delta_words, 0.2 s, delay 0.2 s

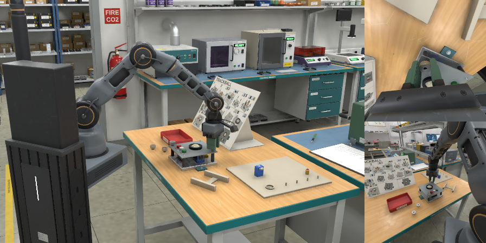R 129 579 1507, 1 100 0, -50 0 -86, 23. Base. Camera 666, 0 30 95, 100 0 0

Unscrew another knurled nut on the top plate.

R down 1 away 1 ccw 17 open 15 B500500500
